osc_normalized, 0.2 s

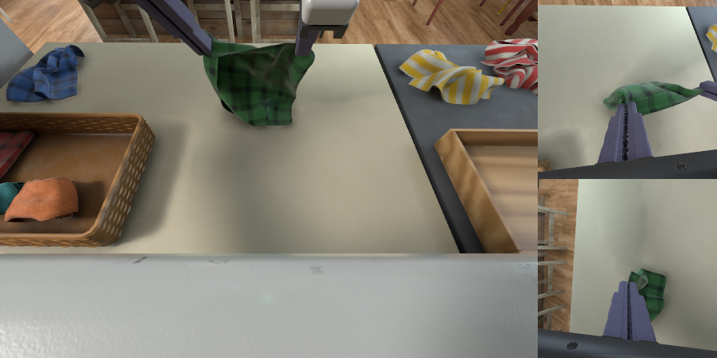R 500 -56 953, 52 0 -85, -85 1 -52, 2. L 505 112 953, 34 -42 -84, -16 -91 39, 3. Base. Head 0 60. Camera 137 0 1145, 50 0 -87, 0 -100 0

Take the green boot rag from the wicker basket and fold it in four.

[0.028, -0.003, 0.205, 0.002, 0.072, 0.002, 1.00, 0.022, 0.001, 0.195, 0.000, 0.000, 0.000, 0.91, 0.000, 0.000, 0.000, 0.000, 0.000]
